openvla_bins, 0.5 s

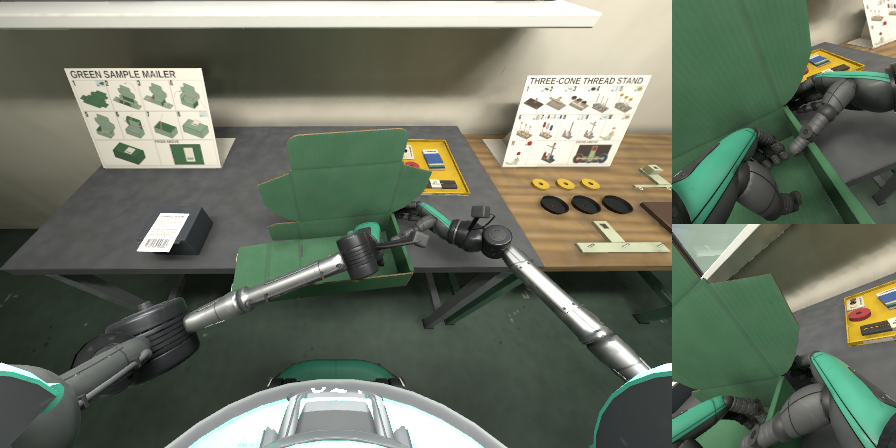R 145 0 579, -91 28 31, -4 -80 60, 96, tips 36 -13 122, 21 101 125, 4 101 125, -12 102 121, -28 101 104. L 109 70 570, 34 55 76, 5 80 -60, 44, tips 15 -17 125, 21 -76 126, 4 -77 125, -13 -77 122, -28 -79 109. Base. Head 0 47. Camera 1305, 0 -60 -80

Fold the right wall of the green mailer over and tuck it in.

128 128 128 128 128 128 222 132 127 129 128 128 128 128 128 128 128 128 128 128 128 128 128 127 130 128 128 128 117 128 128 128 128 128 128 128 128 128 128 128 128 128 128 128 128 128 128 128 128
